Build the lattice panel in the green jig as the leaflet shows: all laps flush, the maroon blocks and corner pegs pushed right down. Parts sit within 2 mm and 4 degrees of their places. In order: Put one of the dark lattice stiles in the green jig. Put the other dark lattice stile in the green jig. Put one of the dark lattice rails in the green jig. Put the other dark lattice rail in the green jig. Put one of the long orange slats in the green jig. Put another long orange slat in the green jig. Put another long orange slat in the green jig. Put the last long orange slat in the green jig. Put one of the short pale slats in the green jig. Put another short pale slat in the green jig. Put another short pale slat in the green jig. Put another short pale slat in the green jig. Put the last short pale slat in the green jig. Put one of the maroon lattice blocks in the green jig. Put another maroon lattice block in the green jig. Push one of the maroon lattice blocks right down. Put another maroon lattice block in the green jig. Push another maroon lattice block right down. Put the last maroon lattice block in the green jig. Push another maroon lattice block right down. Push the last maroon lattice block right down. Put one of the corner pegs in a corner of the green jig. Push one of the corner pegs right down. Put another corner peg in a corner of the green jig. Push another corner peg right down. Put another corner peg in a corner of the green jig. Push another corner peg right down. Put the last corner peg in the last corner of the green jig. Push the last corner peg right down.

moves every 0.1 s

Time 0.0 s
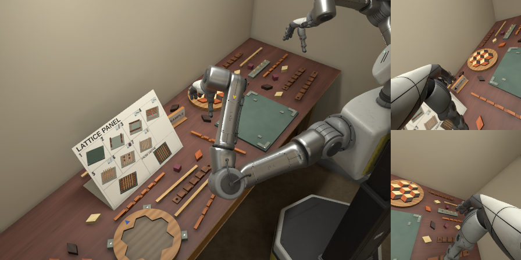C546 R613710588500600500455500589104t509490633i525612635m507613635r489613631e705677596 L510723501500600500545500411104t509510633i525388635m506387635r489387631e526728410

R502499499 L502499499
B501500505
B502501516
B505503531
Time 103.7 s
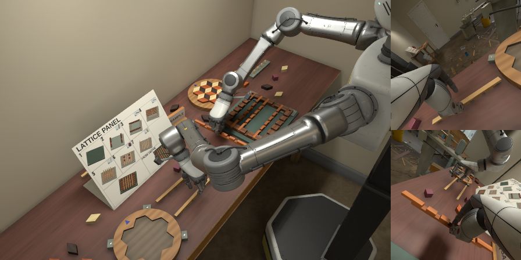C546 R527774515497600496439495421000t517542633i517563635m507547571r489545563e603676577 L499779440504600497422505562015t515471634i517427635m507454580r489457571e524691397

R523497514500517500500t505541476i509457472m500500497
R523499513500518500500t505541476m500501497r500501499
R523500513500518500500t505541476r500501499
R523499514500518500500t505540477
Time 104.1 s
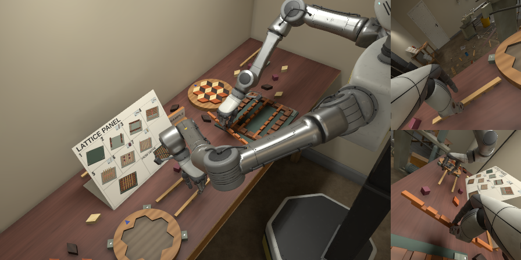C546 R537774521496600497420495440000t517542633i517563635m507548568r489546560e608669585 L499779440504600497422505562015t515471634i517427635m507454580r489457571e524691397

R524499514500518500500t505540477
R524499514500518500500t505540477
R523499514500518500500t505540477
R523500514500518499500t505540477
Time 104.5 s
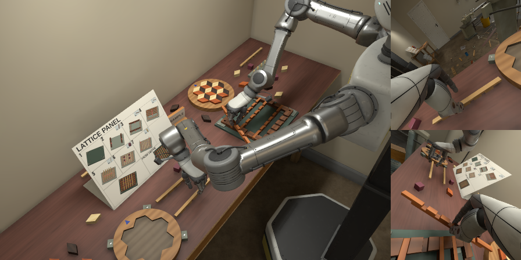C546 R546773528495600498406494465000t517542633i517563635m507548568r489546560e613666590 L499779440504600497422505562015t515471634i517427635m507454580r489457571e524691397

R523500513501518499500t505540477e504494504
R523499513501518500500t505540477e503497502
R523499513501518500500t505540477e505500505
R523500513500518500500t505540477e505502505
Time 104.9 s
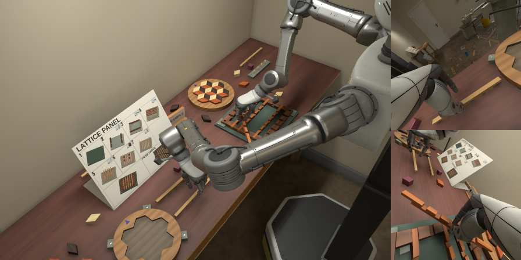C546 R556773534495600500400495492000t517542633i517563635m507548568r489546560e616665594 L499779440504600497422505562015t515471634i517427635m507454580r489457571e524691397

R523500513500519500500t505540477e508510508
R523500513501518500500t505540477e512517512
R523500514501518500500t505540477i509456473e511515511
R523500514500519500500t505540477e507510506 Le499503503
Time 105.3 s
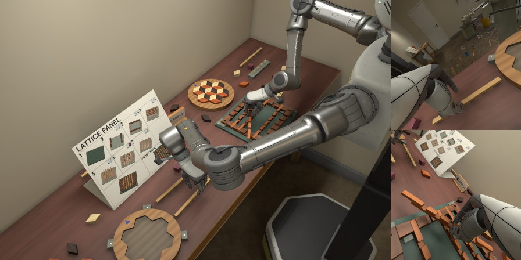C546 R566773540494600501402494520000t517542633i517563635m507548568r489546560e621670599 L499779440504600497422505562015t515471634i517427635m507454580r489457571e524691397

R522500513500519500500t505540477
R522500512501518499500t505540477
R522500512501518499500t505540477
R521502512500517500500t505540477e510518507
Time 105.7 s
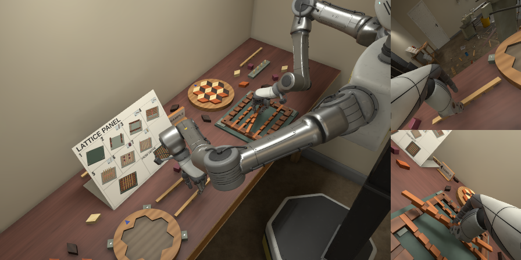C546 R575773546495600502412495547000t517542633i517563635m507548568r489546560e624674601 L499779440504600497422505562015t515471634i517427635m507454580r489457571e524691397

R519504511500515500500t505540477e513524508
R514509508500511500500t505540477e509521505
R509512505501507500500t505540477e502516500
R504512502t505540477
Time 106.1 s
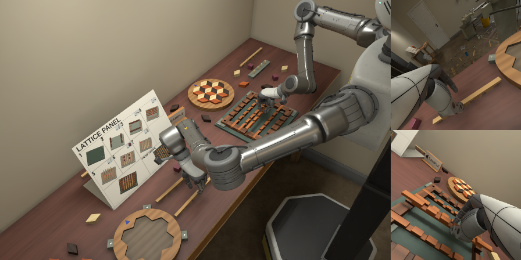C546 R581777550496600503421495561000t517542633i517563635m507548568r489546560e628683604 L499779440504600497422505562015t515471634i517427635m507454580r489457571e524691397

R502509500t505540477
R502505500t505540477
Rt505540477
R501499500t505540477i509456472
